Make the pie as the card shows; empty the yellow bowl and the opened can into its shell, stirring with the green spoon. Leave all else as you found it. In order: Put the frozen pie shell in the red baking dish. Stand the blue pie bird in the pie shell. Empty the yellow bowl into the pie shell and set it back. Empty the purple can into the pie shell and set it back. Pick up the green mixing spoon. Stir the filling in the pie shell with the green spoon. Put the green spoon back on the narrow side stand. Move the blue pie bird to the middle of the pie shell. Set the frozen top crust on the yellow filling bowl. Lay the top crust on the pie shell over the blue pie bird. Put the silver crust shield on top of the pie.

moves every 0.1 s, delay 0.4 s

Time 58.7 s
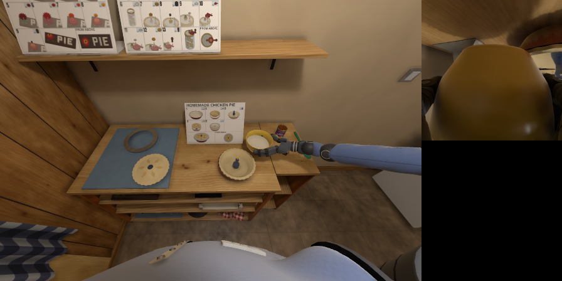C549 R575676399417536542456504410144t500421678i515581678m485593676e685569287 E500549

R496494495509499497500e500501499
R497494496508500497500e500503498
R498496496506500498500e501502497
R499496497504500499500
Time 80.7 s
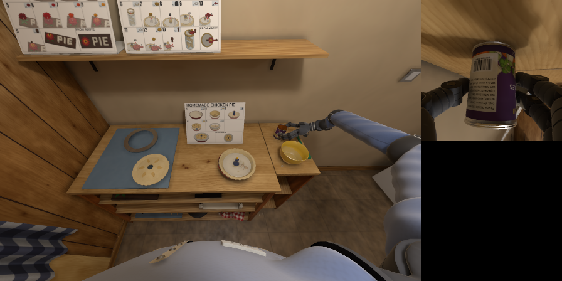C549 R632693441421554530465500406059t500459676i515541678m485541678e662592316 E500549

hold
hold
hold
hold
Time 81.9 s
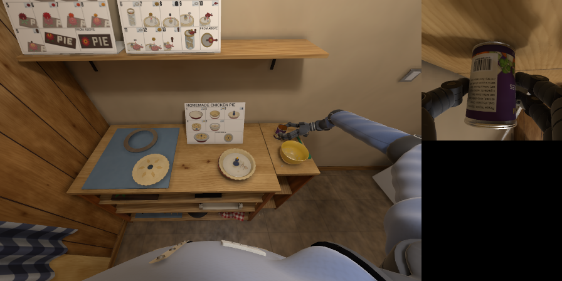C549 R632692441421554530465500406059t500459676i515541678m485541678e662592316 E500549

hold
hold
hold
hold
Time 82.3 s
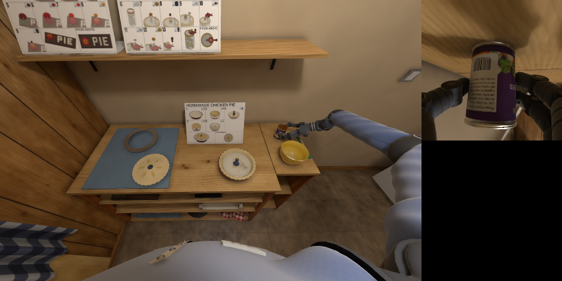C549 R632692441421554530465500406059t500459676i515541678m485541678e662592316 E500549

hold
hold
hold
hold
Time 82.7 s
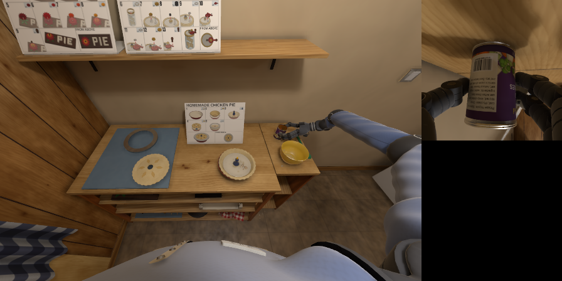C549 R632692441421554530465500406059t500459676i515541678m485541678e662592316 E500549

hold
hold
hold
hold
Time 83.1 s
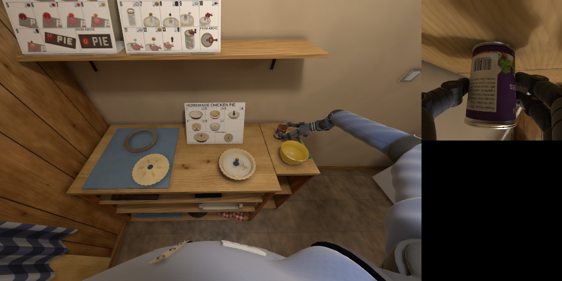C549 R632692441421554530465500406059t500459676i515541678m485541678e662592316 E500549

hold
hold
hold
hold
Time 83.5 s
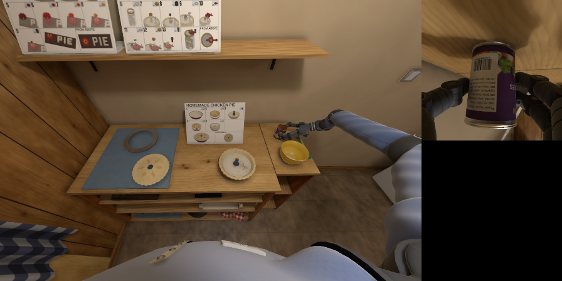C549 R632692441421554530465500406059t500459676i515541678m485541678e662592316 E500549

hold
hold
hold
hold
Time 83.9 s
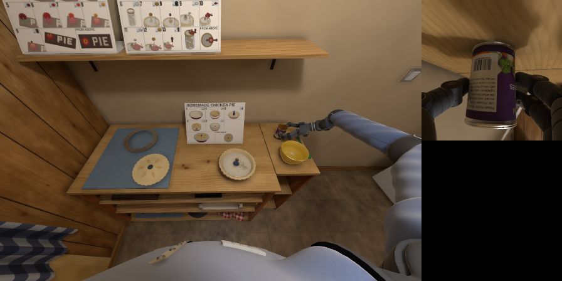C549 R632692441421554530465500406059t500459676i515541678m485541678e662592316 E500549

hold
hold
R499494498
R498489498
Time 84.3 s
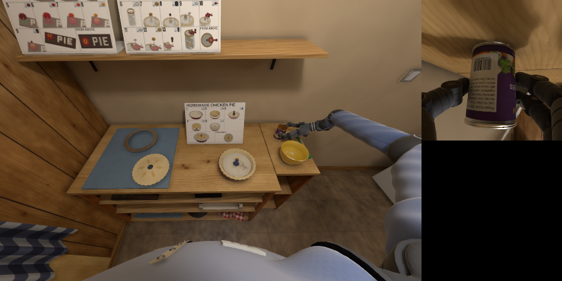C549 R632692441421554530465500406059t500459676i515541678m485541678e662592316 E500549

R497481496
R494473494
R490464489
R484457484
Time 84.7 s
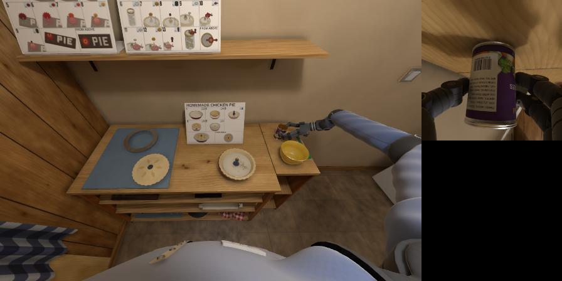C549 R632691441421554530465500406059t500459676i515541678m485541678e663591315 E500549

R480452480
R477450478
R476450477
R475453476500500500500
